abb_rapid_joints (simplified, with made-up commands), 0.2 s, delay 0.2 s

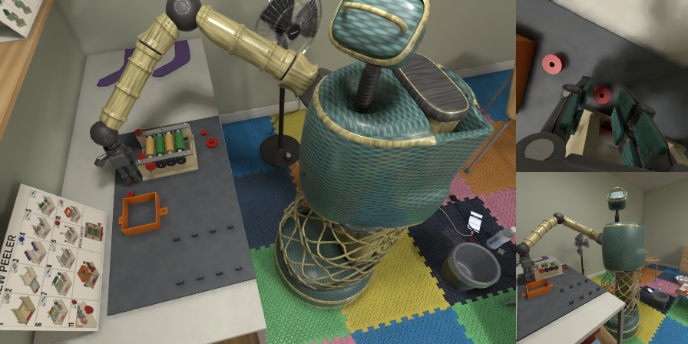R joints 123 26 30 89 -51 -54 24, 831 -234 56, -1 1 -100, 16 -99 -1, 38. Torso joints 554. Base. Camera 434 569 1012, -9 -58 -81, -98 20 -4
MoveAbsJ [123.1,26.3,30.4,89.3,-51.1,-53.6,24.0], v10, fine, tool0;
g_MoveTo 38.4;
Set_torso [553.8];
Set_base [0.0,0.0,0.0];

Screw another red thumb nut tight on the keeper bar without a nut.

MoveAbsJ [121.5,25.7,29.8,89.0,-51.3,-51.8,24.2], v80, fine, tool0;
